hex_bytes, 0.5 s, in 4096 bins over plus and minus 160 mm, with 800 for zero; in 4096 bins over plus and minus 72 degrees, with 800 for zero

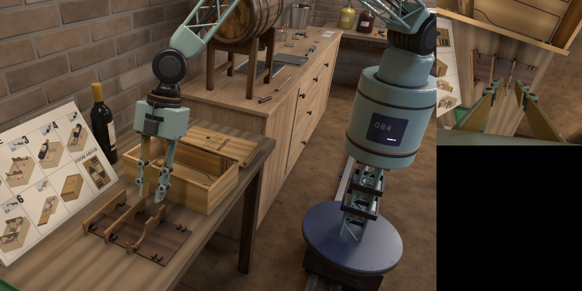R -162 597 741, -14 95 -29, 93 3 -37, 36. Camera 730, 2 52 86, 100 -3 0

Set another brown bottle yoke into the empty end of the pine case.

7C78238677FE7F2880CC0
